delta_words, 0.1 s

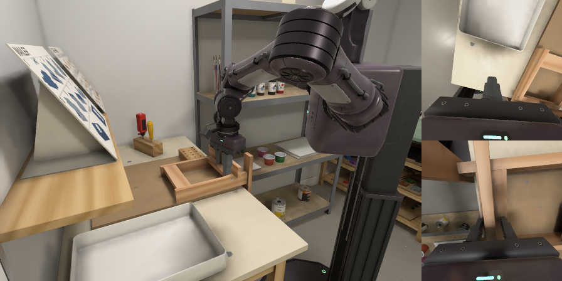R 52 485 1002, 0 100 0, -90 0 -43, 40. L 48 356 667, 0 100 0, -61 0 79, 0. Base. Camera 574, 0 36 93, 100 1 0

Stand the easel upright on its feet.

R right 0 close 40 L down 1 near 1 tipaway 0 open 1 B500500500
